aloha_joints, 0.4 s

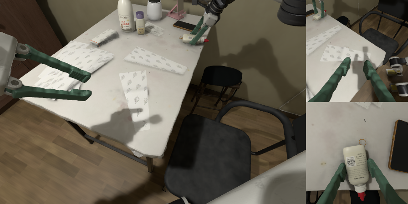R joints 138 33 -111 32 -63 27 37, 854 -503 27, 35 17 -92, 82 -52 21, 55. L joints 125 39 -56 123 -71 15 -102, 520 44 199, 2 -72 -70, -97 15 -18, 34. Torso joints 203. Camera 258 -27 435, 54 -21 -81, -37 -93 0
[2.185, 0.689, -0.981, 2.145, -1.243, 0.260, -1.786, 0.28, 2.406, 0.581, -1.939, 0.558, -1.108, 0.469, 0.650, 0.44, 0.203]

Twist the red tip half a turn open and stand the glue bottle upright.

[2.189, 0.686, -0.981, 2.150, -1.246, 0.252, -1.760, 0.28, 2.438, 0.625, -1.900, 0.640, -1.140, 0.421, 0.662, 0.40, 0.203]
